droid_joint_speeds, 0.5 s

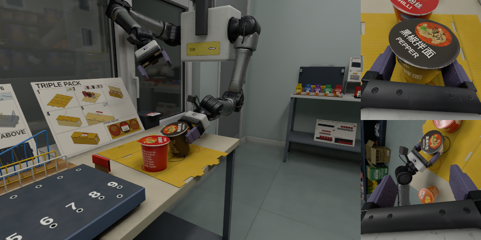R joints 107 17 -125 98 -82 16 55, 558 50 313, 25 65 -72, 45 -74 -51, 94. L joints 9 -6 6 92 24 -46 145, 593 187 79, 82 -27 -50, -32 -95 0, 83. Torso joints 485. Base. Camera 1228 600 321, -81 -53 -24, -55 84 0

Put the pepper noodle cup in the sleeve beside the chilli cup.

[0.00, 0.00, 0.00, 0.00, 0.00, 0.00, 0.00, 0.00, -0.01, 0.39, -0.40, -0.36, 1.36, 0.81, -0.85, 0.14, 0.000, 0.000, 0.000, 0.000]
